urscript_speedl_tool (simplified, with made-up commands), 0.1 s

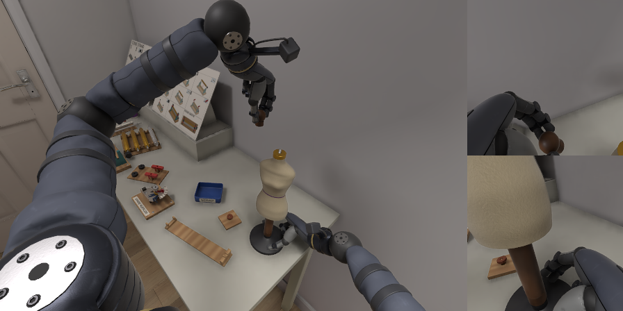R 109 613 418, -75 66 4, -2 -9 100, 67, tips 18 6 124, 24 87 125, 8 87 125, -10 40 66, -21 39 59. L 60 249 493, 1 100 1, -55 1 -84, 21, tips 15 -30 124, 24 -66 125, 7 -65 125, -10 -43 56, -22 -42 51. Base. Head 45 37. Camera 1438, 0 60 80, 100 0 0

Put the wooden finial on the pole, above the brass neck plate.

right: speedl(in_tool([0.002, -0.004, -0.003, 0.00, 0.00, 0.00]), a=5)
right: rq_move(80)
right: set_thumb([0.000, 0.000, 0.000])
right: set_index([0.000, 0.000, 0.000])
right: set_middle([0.000, 0.000, 0.000])
right: set_ring([0.000, 0.000, 0.000])
right: set_little([0.000, 0.000, 0.000])
left: speedl(in_tool([0.168, 0.086, -0.038, -0.03, -0.03, 0.14]), a=5)
left: rq_move(238)
left: set_thumb([0.000, 0.000, 0.000])
left: set_index([0.000, 0.000, 0.000])
left: set_middle([0.000, 0.000, 0.000])
left: set_ring([0.000, 0.000, 0.000])
left: set_little([0.000, 0.000, 0.000])
set_base([0.000, 0.000, 0.00])
set_head([0.00, 0.00])
